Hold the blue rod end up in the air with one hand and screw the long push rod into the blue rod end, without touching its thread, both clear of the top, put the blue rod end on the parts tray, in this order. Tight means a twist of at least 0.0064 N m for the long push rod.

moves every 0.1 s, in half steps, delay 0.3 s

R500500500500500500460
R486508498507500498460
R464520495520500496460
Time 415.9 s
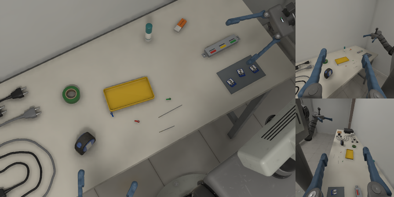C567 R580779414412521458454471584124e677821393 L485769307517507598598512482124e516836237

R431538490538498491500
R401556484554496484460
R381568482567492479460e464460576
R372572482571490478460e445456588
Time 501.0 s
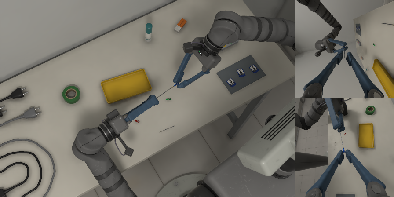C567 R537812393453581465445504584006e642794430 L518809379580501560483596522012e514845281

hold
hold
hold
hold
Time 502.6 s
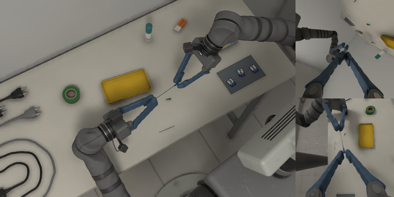C567 R537812393453581465445504584006e642794430 L518809379580501560447547571000e509843277

L500500500612500584500e478492483
L500500500614500586500e479492484
L500500500615500584500e481492485
L500500500615500584500e482492487
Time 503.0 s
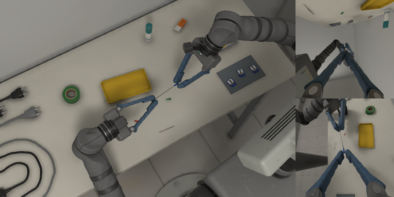C567 R537812393453581465445504584006e642794430 L518809379580501560446457572000e505842274

L500500500615502584500e484492488
L500500500614500586500e484492488
L500500500612500584500e485492489
L500500500612500584500e485494489
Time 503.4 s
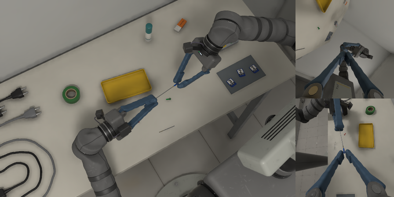C567 R537812393453581465445504584006e642794430 L518809379580501560478408531000e501841271

L500500500614502583500e487494491
L500500500615502584500e487494491
L500500500615502584500e488494492
L500500500614500586500e488494492
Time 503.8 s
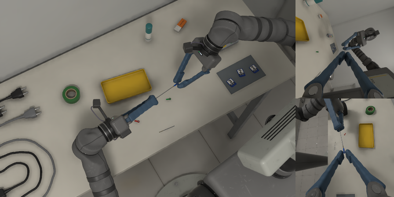C567 R537812393453581465445504584006e642794430 L518809379580501560532414459000e499840269

L500500500614500586500e488494492
L500500500614500586500e490494493
L500500500612502584500e490494493
L500500500612502584500e490494496
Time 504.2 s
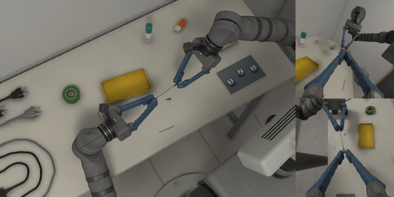C567 R537812393453581465445504584006e642794430 L518809379580500560557471424000e497839268

L500500500612502584500e490494496
L500500500608502580500e493496496
L500500500578502557500
L500500500543500530500
